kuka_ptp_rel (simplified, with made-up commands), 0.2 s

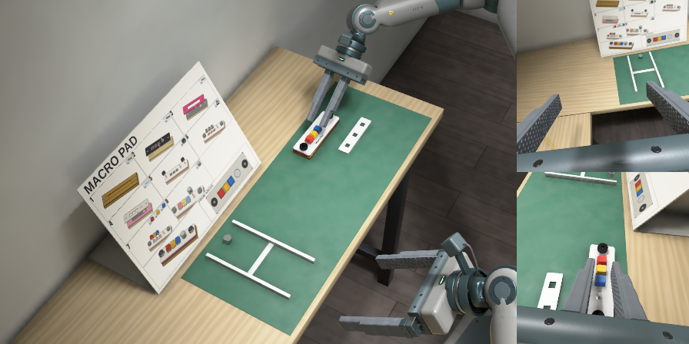R joints 104 96 -110 106 -53 49 -56, 525 -488 62, 49 59 -64, 77 -64 0, 25. L joints 89 50 -45 138 -102 88 48, 534 152 321, 69 -43 -58, -57 -82 -7, 128. Torso joints 566. Base. Camera 721 806 1423, -2 -64 -76, -100 8 -4

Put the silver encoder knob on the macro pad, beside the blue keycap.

R: PTP_REL {A1 -1.56, A2 -2.64, A3 1.10, A4 5.80, A5 -11.87, A6 -7.81, A7 18.15}
R: GRIP(30.9)
L: PTP_REL {A1 -0.03, A2 -0.02, A3 -0.03, A4 -0.05, A5 -0.03, A6 -0.02, A7 -0.04}
